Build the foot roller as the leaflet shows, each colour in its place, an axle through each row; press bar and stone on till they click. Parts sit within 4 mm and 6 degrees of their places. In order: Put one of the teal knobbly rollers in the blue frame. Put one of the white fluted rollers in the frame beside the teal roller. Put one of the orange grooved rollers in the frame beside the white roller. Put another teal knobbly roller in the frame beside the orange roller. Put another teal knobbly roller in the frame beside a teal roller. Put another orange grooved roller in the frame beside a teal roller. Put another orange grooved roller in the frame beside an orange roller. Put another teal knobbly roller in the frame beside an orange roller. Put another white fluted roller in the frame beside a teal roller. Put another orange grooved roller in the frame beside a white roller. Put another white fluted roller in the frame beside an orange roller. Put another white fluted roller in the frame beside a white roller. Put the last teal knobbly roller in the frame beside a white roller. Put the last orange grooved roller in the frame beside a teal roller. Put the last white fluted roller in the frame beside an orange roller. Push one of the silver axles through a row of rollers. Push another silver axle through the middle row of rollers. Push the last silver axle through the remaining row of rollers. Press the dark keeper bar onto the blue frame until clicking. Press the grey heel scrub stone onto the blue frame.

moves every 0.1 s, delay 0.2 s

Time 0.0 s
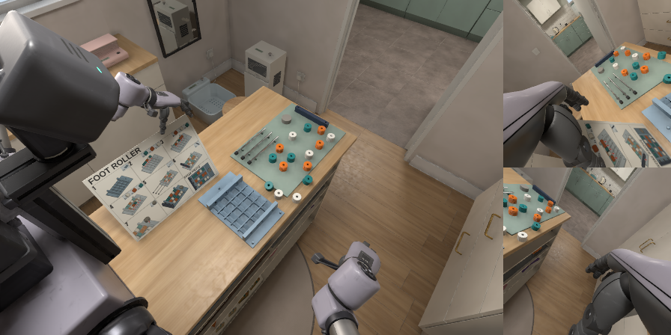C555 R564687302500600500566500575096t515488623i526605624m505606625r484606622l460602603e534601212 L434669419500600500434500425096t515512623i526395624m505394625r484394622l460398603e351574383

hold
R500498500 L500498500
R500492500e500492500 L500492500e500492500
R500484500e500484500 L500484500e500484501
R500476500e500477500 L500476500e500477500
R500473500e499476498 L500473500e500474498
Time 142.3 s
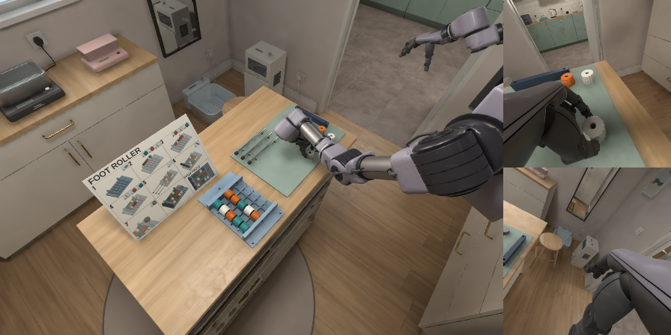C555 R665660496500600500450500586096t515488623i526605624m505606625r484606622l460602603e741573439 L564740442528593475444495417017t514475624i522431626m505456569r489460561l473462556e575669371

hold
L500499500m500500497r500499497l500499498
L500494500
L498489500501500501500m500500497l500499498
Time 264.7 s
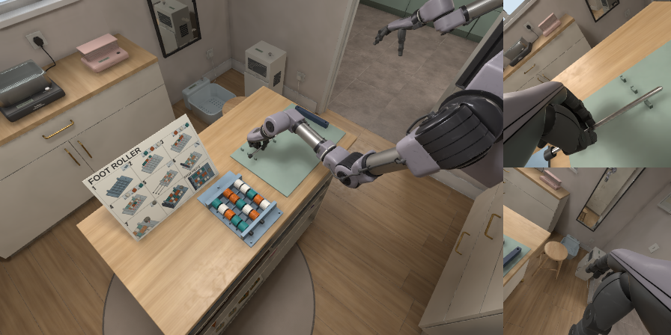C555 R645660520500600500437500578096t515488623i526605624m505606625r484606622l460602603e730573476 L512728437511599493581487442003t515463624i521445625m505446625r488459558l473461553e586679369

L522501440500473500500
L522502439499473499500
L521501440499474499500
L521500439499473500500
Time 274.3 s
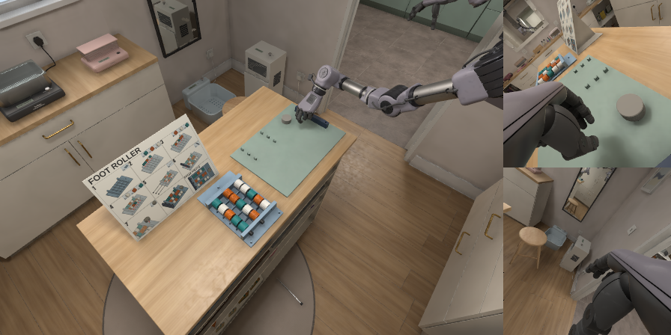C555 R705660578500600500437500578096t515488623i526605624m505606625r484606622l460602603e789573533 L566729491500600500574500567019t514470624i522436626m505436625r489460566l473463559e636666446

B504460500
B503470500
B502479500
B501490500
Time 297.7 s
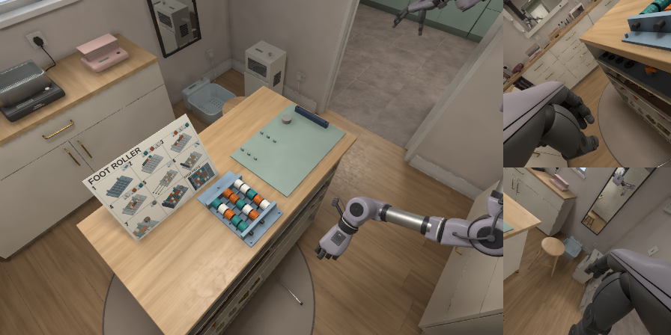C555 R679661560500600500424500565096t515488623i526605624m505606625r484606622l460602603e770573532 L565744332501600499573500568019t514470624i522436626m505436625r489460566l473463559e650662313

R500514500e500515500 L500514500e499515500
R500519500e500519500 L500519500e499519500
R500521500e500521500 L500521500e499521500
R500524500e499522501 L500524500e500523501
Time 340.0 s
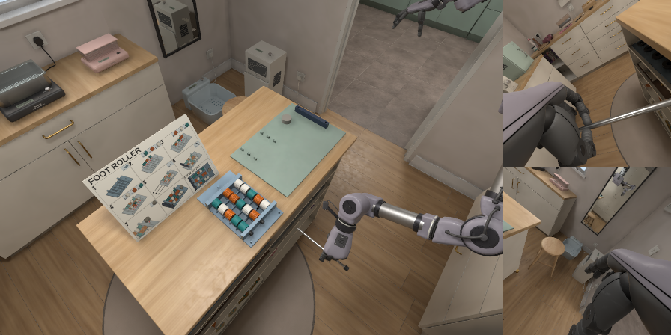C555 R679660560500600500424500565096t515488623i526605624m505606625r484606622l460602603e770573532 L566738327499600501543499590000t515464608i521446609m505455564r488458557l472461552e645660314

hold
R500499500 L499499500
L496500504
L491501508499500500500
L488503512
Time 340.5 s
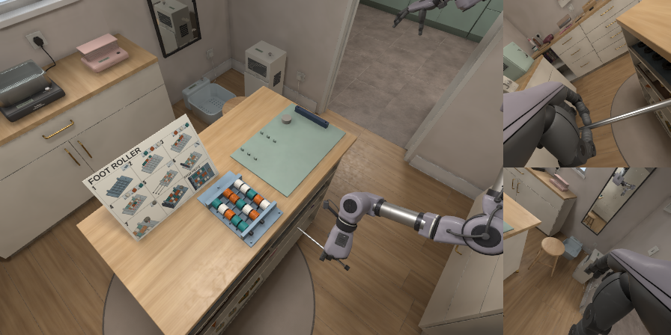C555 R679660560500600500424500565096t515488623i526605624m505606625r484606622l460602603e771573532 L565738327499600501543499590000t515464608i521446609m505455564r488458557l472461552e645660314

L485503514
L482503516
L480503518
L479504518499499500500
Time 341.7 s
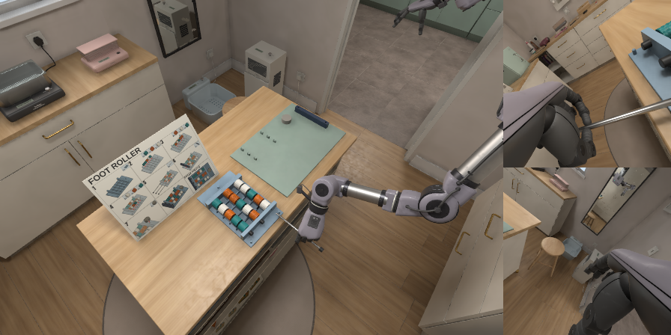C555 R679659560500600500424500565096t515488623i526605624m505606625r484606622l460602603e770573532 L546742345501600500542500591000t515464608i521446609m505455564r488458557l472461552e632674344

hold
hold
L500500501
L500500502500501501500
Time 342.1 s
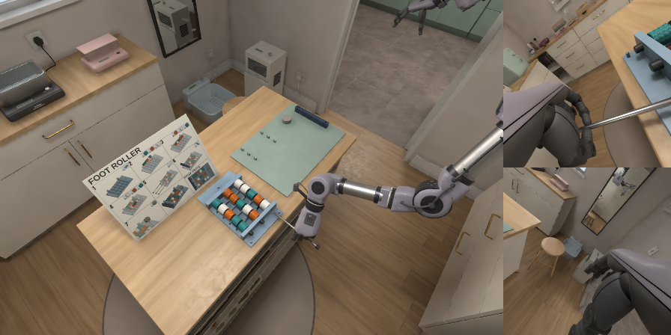C555 R679659560500600500424500565096t515488623i526605624m505606625r484606622l460602603e771573532 L544742346501600500542500591000t515464608i521446609m505455564r488458557l472461552e631674345

L498500503
L497500503
L496500503
L497500502
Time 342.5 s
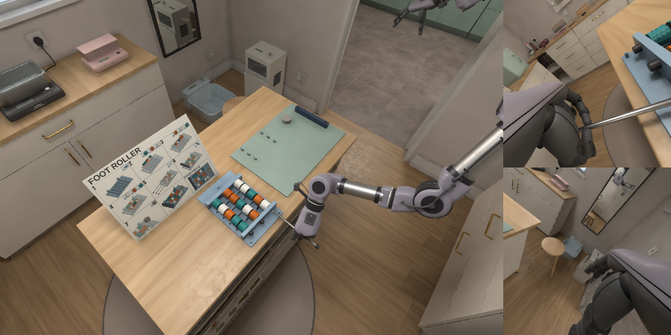C555 R679660560500600500424500565096t515488623i526605624m505606625r484606622l460602603e771573532 L544742347500600499543500590000t515464608i521446609m505455564r488458557l472461552e631674346

L498500502
L497500503
L496500504
L494499505
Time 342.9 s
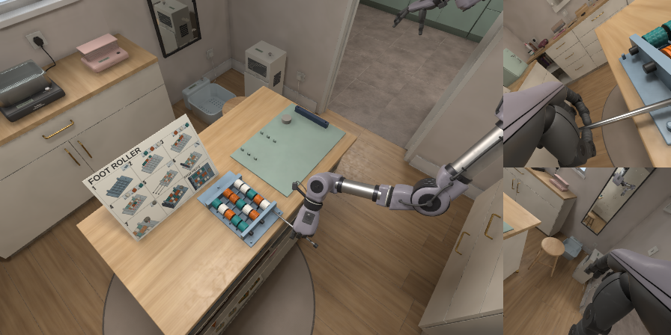C555 R679659560500600500424500565096t515488623i526605624m505606625r484606622l460602603e771573532 L543742348500600500543500590000t515464608i521446609m505455564r488458557l472461552e630674348

L494499505
L495500504
L497500503
hold
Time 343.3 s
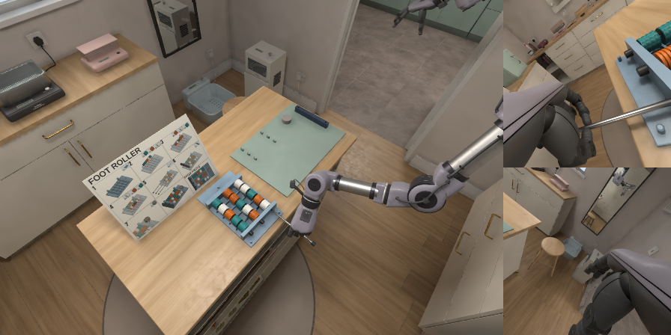C555 R679659560500600500424500565096t515488623i526605624m505606625r484606622l460602603e771573532 L541742350500600500543500590000t515464608i521446609m505455564r488458557l472461552e628674351

hold
L498500502
L495499505500500499500
L491499508
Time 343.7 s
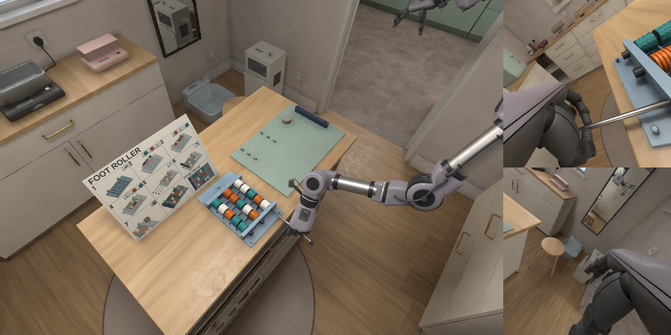C555 R679660560500600500424500565096t515488623i526605624m505606625r484606622l460602603e771573532 L540742351500600499543501590000t515464608i521446609m505455564r488458557l472461552e628674352

L489499510
L488500512
L486500513
L485499513
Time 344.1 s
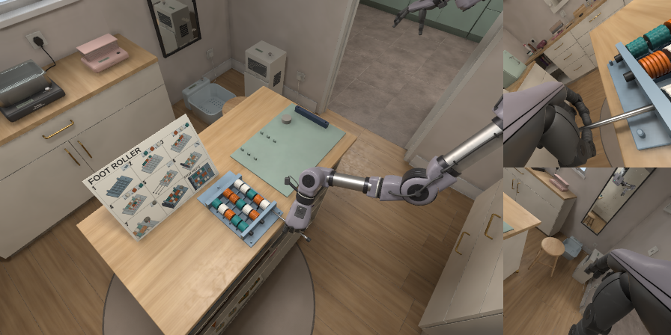C555 R679659560500600500424500565096t515488623i526605624m505606625r484606622l460602603e771573532 L536742355501600500543500590000t515464608i521446609m505455564r488458557l472461552e624673358

L485500514
L485500514
L486500514
L488500511
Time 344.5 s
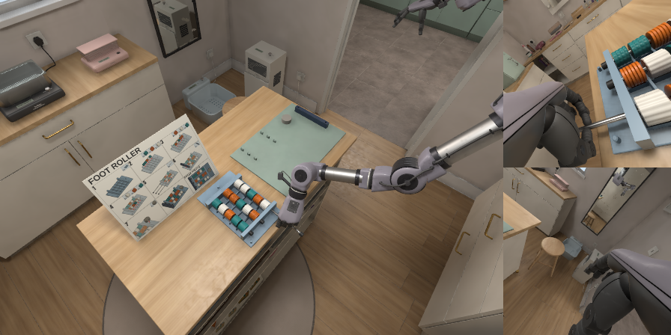C555 R679659560500600500424500565096t515488623i526605624m505606625r484606622l460602603e771573532 L529742360501600500543500590000t515464608i521446609m505455564r488458557l472461552e617670367

L490500510
L492499507
L495500505
hold
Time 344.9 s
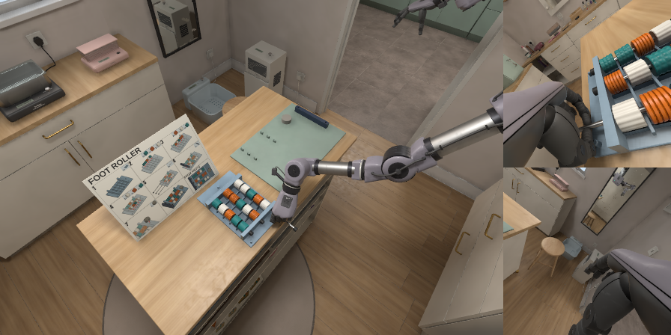C555 R679659560500600500424500565096t515488623i526605624m505606625r484606622l460602603e771573532 L525742364501600500543500590000t515464608i521446609m505455564r488458557l472461552e612667374

L499500501
L500500500
hold
hold
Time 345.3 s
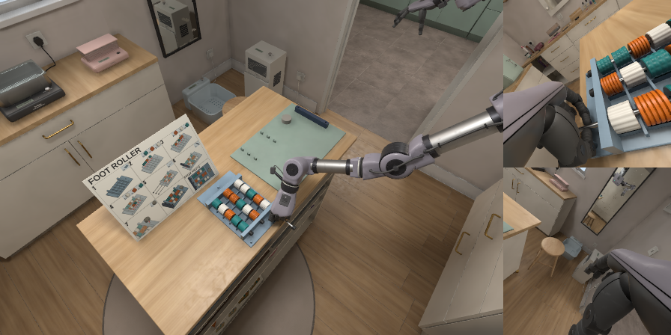C555 R679659560500600500424500565096t515488623i526605624m505606625r484606622l460602603e771573532 L525742365501600500543500590000t515464608i521446609m505455564r488458557l472461552e611666375

hold
hold
Lr500499500
Lt501498500i500502499
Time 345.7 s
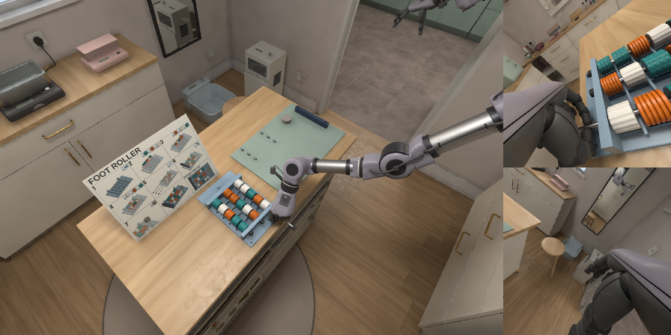C555 R679659560500600500424500565096t515488623i526605624m505606625r484606622l460602603e771573532 L525742365501600500543500590000t515464608i521446609m505455564r488458557l472461552e611666375

Lt500501500i500500501r500501500
Li500499500r500501500
hold
Lt500501499i500499499
Lt500502500i500498500
Lt500505500i500495500
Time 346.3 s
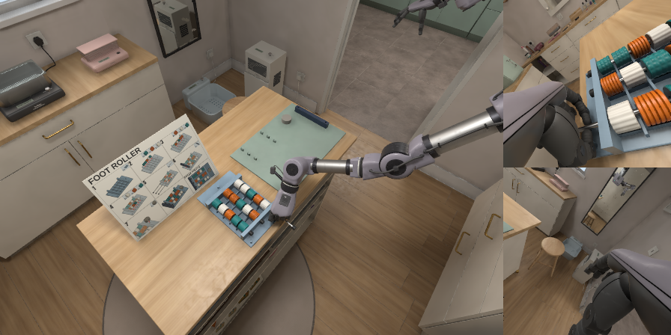C555 R679659560500600500424500565096t515488623i526605624m505606625r484606622l460602603e771573532 L525742365501600500543500590000t515465608i522445609m505455564r488459557l472461552e611666375

Lt500504500
Lt500502500i500496500m500501505r500501504l500501504
Lm500501507r500501506
Lm500501507r500501506l500501505
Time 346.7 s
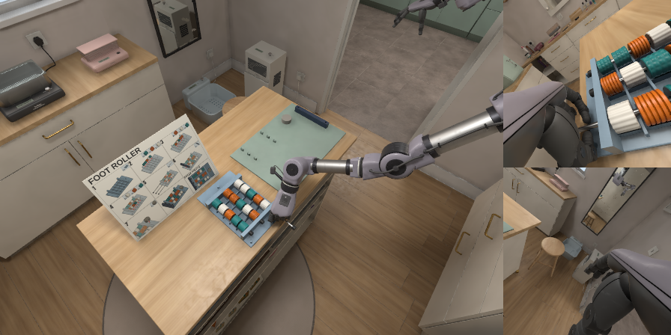C555 R679659560500600500424500565096t515488623i526605624m505606625r484606622l460602603e771573532 L525742365501600500543500590007t515469608i522440609m505455564r488459557l472461552e611666375

Li500499500m500500505r500500504l500501504
Lr500500503
Ll500500502
L501494499500502500500m500500501
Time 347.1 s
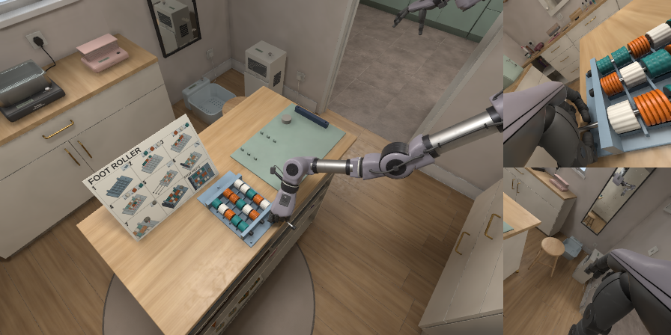C555 R679659560500600500424500565096t515488623i526605624m505606625r484606622l460602603e771573532 L525742365501600500543500590007t515469608i522439609m505457573r489460564l473462558e611666375

L504485496500504500500
L513484489500507501500
L524492482500509500500
L533500478501510500500
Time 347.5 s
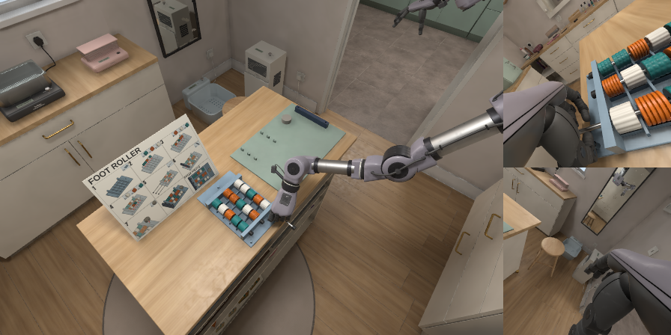C555 R679659560500600500424500565096t515488623i526605624m505606625r484606622l460602603e771573532 L526738364500600499546500589007t515469608i522438609m505457574r489460566l473462559e617670367

L535502476501511500500
L534502476501510500500
L531503478500509500500
L522507484500508500500
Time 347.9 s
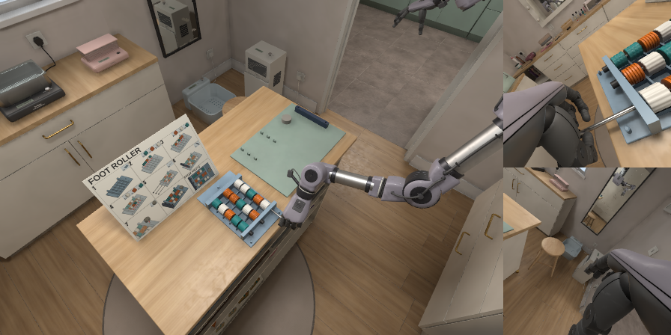C555 R679659560500600500424500565096t515488623i526605624m505606625r484606622l460602603e771573532 L539738355500600500559500581007t515469608i522438609m505457574r489460566l473462559e632674346

L512515491501507499500
L505515497501504499500
L502508499500502500500
hold
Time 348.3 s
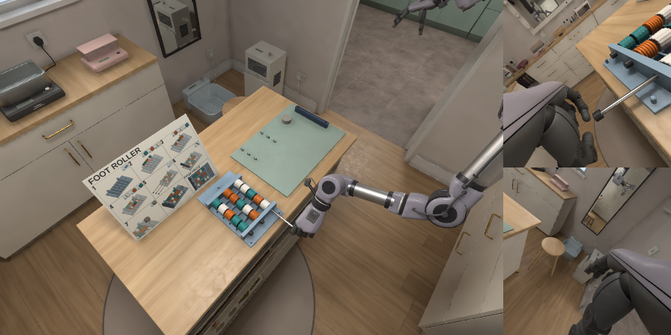C555 R679659560500600500424500565096t515488623i526605624m505606625r484606622l460602603e771573532 L546742349500600500567500574007t515469608i522438609m505457574r489460566l473462559e638673338

hold
hold
hold
L499501501
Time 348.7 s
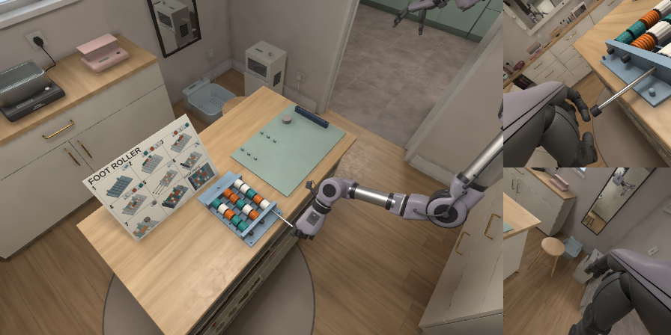C555 R679659560500600500424500565096t515488623i526605624m505606625r484606622l460602603e771573532 L547742349500600500568500574007t515469608i522438609m505457574r489460566l473462559e638674338

L498501502
L496501503
L495500504
L495499504
L497499504
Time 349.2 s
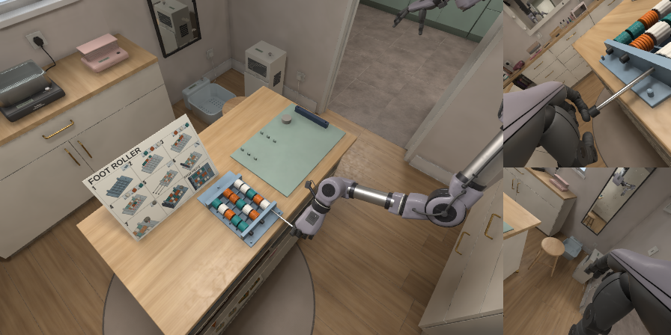C555 R679659560500600500424500565096t515488623i526605624m505606625r484606622l460602603e771573532 L546743350500600500568500574007t515469608i522438609m505457574r489460566l473462559e637674340

L497500504
L495500505
L493500506
L493499507
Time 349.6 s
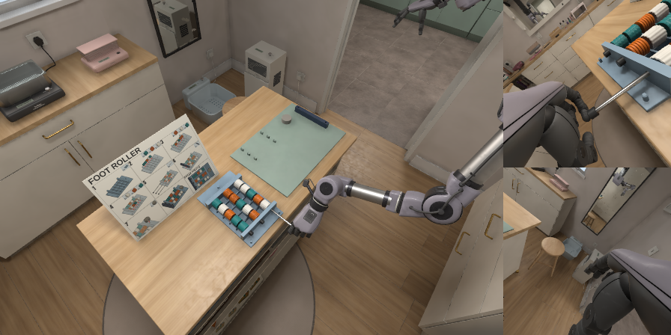C555 R679659560500600500424500565096t515488623i526605624m505606625r484606622l460602603e771573532 L544743352500600500568500574007t515469608i522438609m505457574r489460566l473462559e636674342

L495500505
L498500502
hold
hold
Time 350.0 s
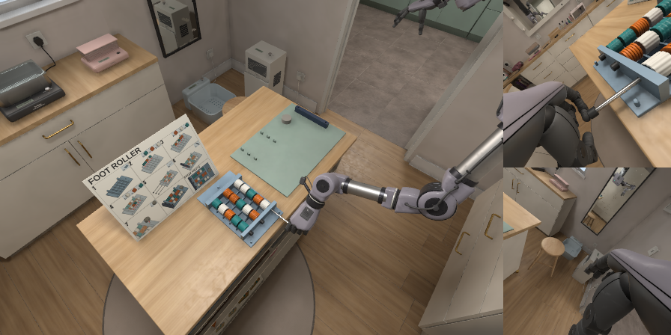C555 R679659560500600500424500565096t515488623i526605624m505606625r484606622l460602603e771573532 L542743354500600500568500574007t515469608i522438609m505457574r489460566l473462559e634675345

L499499501
L497499502
L494499505
L492500508
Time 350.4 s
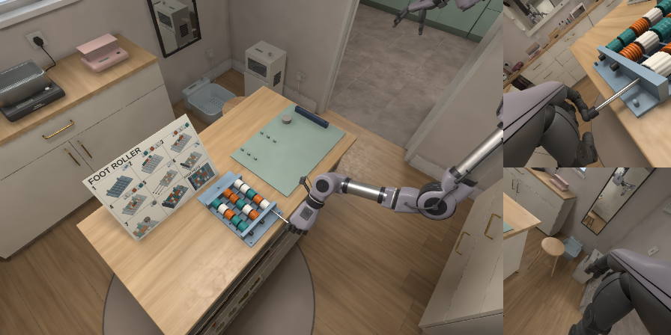C555 R679659560500600500424500565096t515488623i526605624m505606625r484606622l460602603e771573532 L542742354500600500568500574007t515469608i522438609m505457574r489460566l473462559e634675345

L488500512
L485500514500500499500
L482500517
L482500517
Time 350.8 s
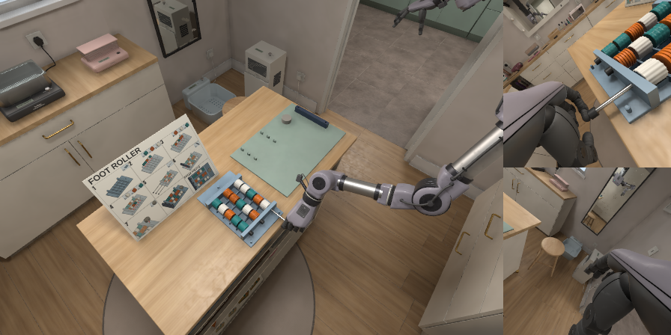C555 R679659560500600500424500565096t515488623i526605624m505606625r484606622l460602603e771573532 L538742358500600500568500574007t515469608i522438609m505457574r489460566l473462559e630675352

L484500516
L486500514
L488500511
L490500509
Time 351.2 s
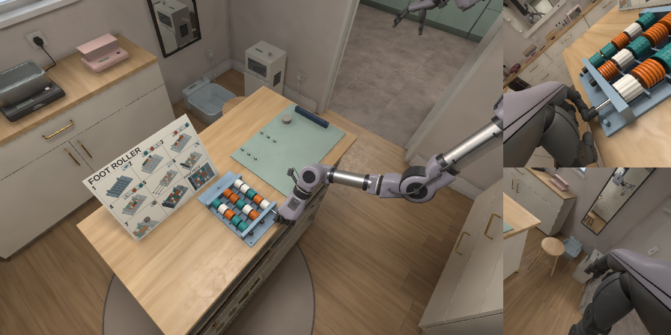C555 R679659560500600500424500565096t515488623i526605624m505606625r484606622l460602603e770573532 L530742365501600500568500574007t515469608i522438609m505457574r489460566l473462559e623674361

L493500507
L494499506
hold
L498500501
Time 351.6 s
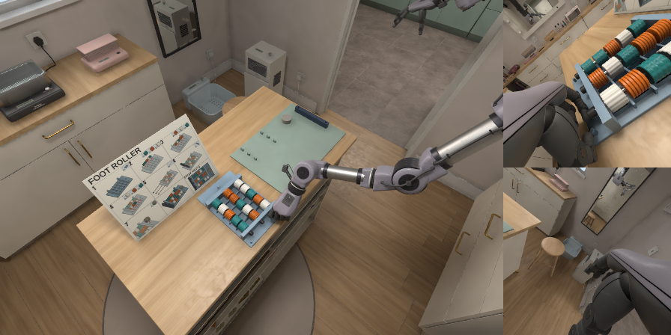C555 R679659560500600500424500565096t515488623i526605624m505606625r484606622l460602603e770573532 L527742368501600500568500574007t515469608i522438609m505457574r489460566l473462559e620672366

hold
Li500500501
L499499501
hold
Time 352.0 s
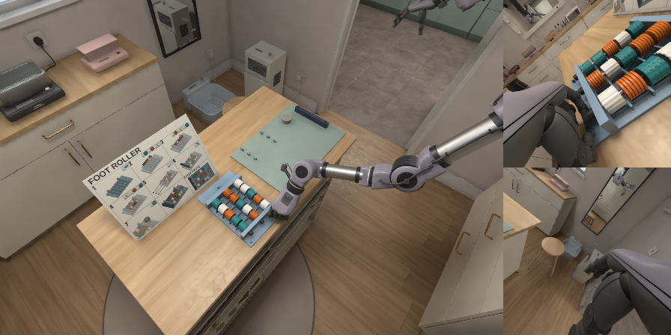C555 R679659560500600500424500565096t515488623i526605624m505606625r484606622l460602603e771573532 L526743368501600500568500574007t515469608i522439609m505457574r489460566l473462559e620672366

hold
hold
hold
hold
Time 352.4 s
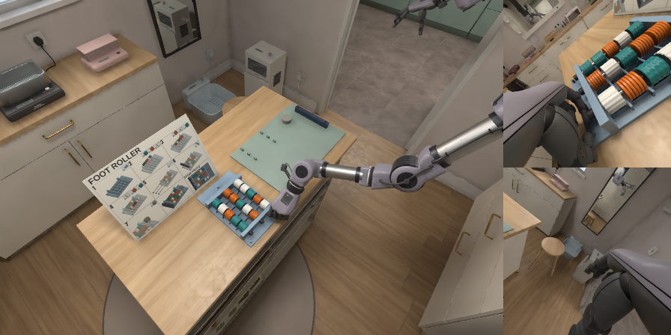C555 R679660560500600500424500565096t515488623i526605624m505606625r484606622l460602603e771573532 L526742368500600500568500574007t515469608i522439610m505457574r489460566l473462559e620672366

hold
Li500499500
hold
hold
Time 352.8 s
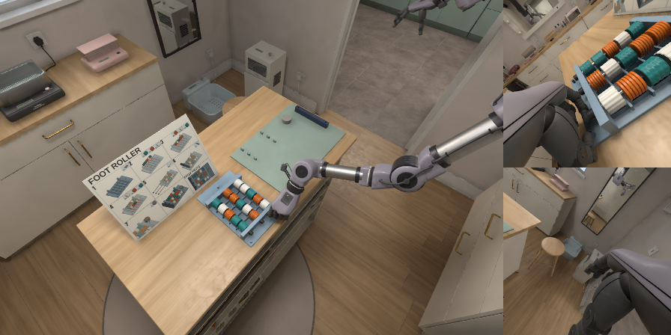C555 R679660560500600500424500565096t515488623i526605624m505606625r484606622l460602603e771573532 L526742368500600500568500574007t515469608i522439610m505457574r489460566l473462559e620672366

Li500499500
hold
hold
L499498501
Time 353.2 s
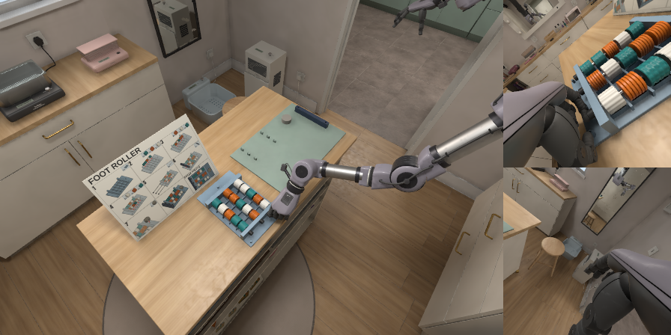C555 R679659560500600500424500565096t515488623i526605624m505606625r484606622l460602603e771573532 L526742368501600500568500574007t515469608i522438610m505457574r489460566l473462559e620672367

L499490501
L499480500
L499474500i500500499
L500473500
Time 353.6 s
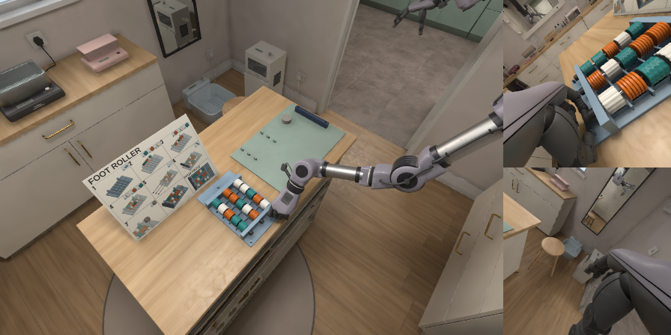C555 R679659560500600500424500565096t515488623i526605624m505606625r484606622l460602603e771573532 L526740368500600500568500574007t515469608i522438610m505457574r489460566l473462559e620672365

L501476500i500501500
L500479499
L500488499
L500496500
